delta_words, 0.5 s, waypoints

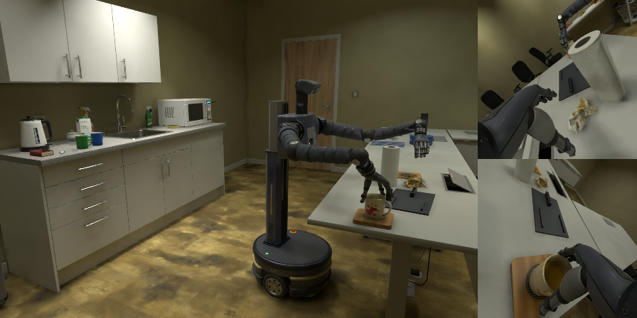R 567 472 1312, 0 100 0, 94 0 34, 96, tips 16 -13 123, 21 107 124, 4 106 125, -13 107 122, -28 104 102. L 1032 406 1849, -9 97 -23, 37 24 90, 96, tips 15 12 123, 21 -106 124, 4 -106 125, -13 -107 122, -28 -102 104. Base. Camera 1320, 0 22 98, 100 2 0

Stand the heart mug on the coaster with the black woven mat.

R left 17 up 55t499501500i500500500m500500500r500500500l500500500 L right 0t500500500i500500500m500500500r500500500l499497498 B500500500
